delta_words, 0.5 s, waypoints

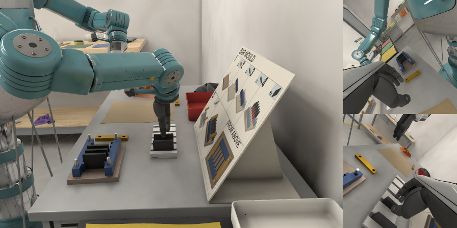R -33 324 772, 0 100 0, 1 0 100, 19, tips 15 30 125, 21 64 126, 4 64 125. L -190 233 955, 0 100 -1, -11 1 99, 36, tips 15 -21 124, 21 -72 125, 4 -73 125. Base. Camera 383, -1 34 94, 100 3 0

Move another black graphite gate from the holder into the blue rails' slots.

R down 15 tipaway 0 open 1t500499500i500501500m500501500 L right 0 open 1t500500500m500501500
